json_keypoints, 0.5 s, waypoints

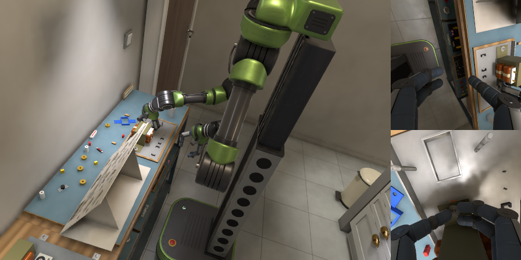R 456 -57 43, 0 0 -100, -98 18 0, 7, tips 0 -15 129, 12 10 130, -12 8 131. L 219 100 143, 35 0 -94, 90 -27 33, 43, tips 0 30 145, 12 -30 147, -12 -30 147. Base. Camera 135 1051 1021, 6 -78 -62, -95 -23 21
{"right": {"points": [456.1, -57.2, 162.8, 469.6, -59.7, 42.8, 443.3, -55.0, 42.7], "thumb": [0.0, -14.7, 128.8], "index": [11.5, 10.4, 130.2], "middle": [-11.5, 8.0, 130.7]}, "left": {"points": [177.6, 100.3, 255.2, 247.5, 91.4, 153.0, 190.6, 108.6, 132.1], "thumb": [0.0, 30.5, 145.2], "index": [11.5, -29.7, 146.6], "middle": [-11.5, -29.6, 146.5]}, "base": [0.0, 0.0, 0.000]}

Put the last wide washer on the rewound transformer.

{"right": {"points": [456.1, -56.7, 155.7, 466.2, -58.7, 35.7, 446.5, -55.1, 35.6], "thumb": [0.0, -12.7, 128.3], "index": [11.5, 8.9, 129.7], "middle": [-11.5, 6.5, 130.2]}, "left": {"points": [177.5, 100.1, 255.2, 247.4, 91.2, 153.1, 190.4, 108.5, 132.1], "thumb": [0.0, 30.8, 145.2], "index": [11.5, -30.3, 146.2], "middle": [-11.5, -30.1, 146.2]}, "base": [-0.1, 0.1, 0.000]}
